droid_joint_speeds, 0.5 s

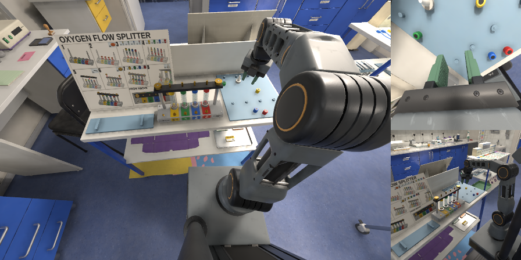R joints 10 4 99 0 63 23, 491 -76 131, 22 -5 -97, -53 -84 -8, 33. Torso joints 302. Base. Camera 8 166 495, 52 -1 -86, -1 -100 0

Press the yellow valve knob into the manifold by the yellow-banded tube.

[0.37, 0.28, 0.00, 0.35, -0.40, -1.59, 0.65, 0.000, 0.000, 0.000, 0.000]
